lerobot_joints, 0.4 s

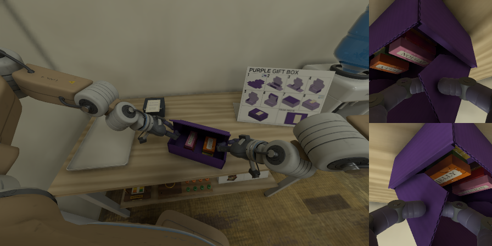R joints 106 18 -108 124 -50 -38 59, 426 -28 121, 56 43 -70, -61 79 -1, 6, tips 0 -13 129, 0 9 133. L joints 110 54 -120 135 -33 -30 28, 421 176 118, 56 -44 -70, 61 79 0, 6, tips 0 16 128, 0 -6 134. Torso joints 427. Base. Head 19 45. Camera 105 28 518, 66 23 -71, 33 -94 0
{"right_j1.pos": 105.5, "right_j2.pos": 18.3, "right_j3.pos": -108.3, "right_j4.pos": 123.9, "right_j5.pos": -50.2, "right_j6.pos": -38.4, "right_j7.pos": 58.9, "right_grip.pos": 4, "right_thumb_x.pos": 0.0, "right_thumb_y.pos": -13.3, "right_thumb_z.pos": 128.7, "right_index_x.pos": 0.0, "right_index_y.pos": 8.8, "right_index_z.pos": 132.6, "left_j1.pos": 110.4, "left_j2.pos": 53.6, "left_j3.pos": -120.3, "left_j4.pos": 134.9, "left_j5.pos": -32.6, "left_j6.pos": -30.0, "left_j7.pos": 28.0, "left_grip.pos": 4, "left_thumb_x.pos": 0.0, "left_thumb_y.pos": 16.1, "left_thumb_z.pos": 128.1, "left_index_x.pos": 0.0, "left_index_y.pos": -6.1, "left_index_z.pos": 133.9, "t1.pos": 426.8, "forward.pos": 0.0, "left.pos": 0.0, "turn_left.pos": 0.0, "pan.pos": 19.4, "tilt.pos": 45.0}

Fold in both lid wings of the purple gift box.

{"right_j1.pos": 99.5, "right_j2.pos": 19.5, "right_j3.pos": -111.7, "right_j4.pos": 124.1, "right_j5.pos": -43.4, "right_j6.pos": -43.9, "right_j7.pos": 50.8, "right_grip.pos": 0, "right_thumb_x.pos": 0.0, "right_thumb_y.pos": -6.4, "right_thumb_z.pos": 127.9, "right_index_x.pos": 0.0, "right_index_y.pos": -5.1, "right_index_z.pos": 121.7, "left_j1.pos": 101.8, "left_j2.pos": 56.0, "left_j3.pos": -121.4, "left_j4.pos": 134.0, "left_j5.pos": -24.7, "left_j6.pos": -32.9, "left_j7.pos": 16.3, "left_grip.pos": 0, "left_thumb_x.pos": 0.0, "left_thumb_y.pos": 9.3, "left_thumb_z.pos": 127.0, "left_index_x.pos": 0.0, "left_index_y.pos": 9.7, "left_index_z.pos": 120.0, "t1.pos": 426.1, "forward.pos": 0.0, "left.pos": -0.1, "turn_left.pos": 0.0, "pan.pos": 19.2, "tilt.pos": 45.0}
